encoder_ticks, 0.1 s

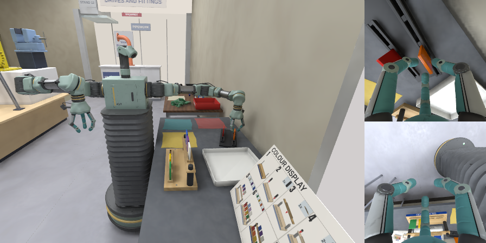R joints 105 39 -89 121 -112 113 83, 401 -149 230, 0 1 -100, -79 61 0, 44, tips 0 -30 146, 26 15 147, -26 15 146. L joints 100 109 -99 70 -127 108 -1, 149 770 98, 0 0 -100, 31 95 0, 34, tips 0 25 147, 22 -12 147, -22 -12 147. Torso joints 339. Base. Camera 1294 307 617, -93 7 -37, 7 100 1
3244,2494,1040,3424,777,3337,2992,44,0,-30,146,26,15,147,-26,15,146,3182,3294,922,2849,599,3273,2033,34,0,25,147,22,-12,147,-22,-12,147,339,0,0,2048

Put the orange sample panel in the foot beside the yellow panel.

3244,2494,1040,3424,777,3337,2992,44,0,-30,146,25,15,147,-27,16,146,3199,3294,881,2846,618,3239,2048,33,0,25,147,22,-12,146,-22,-12,147,339,0,0,2048
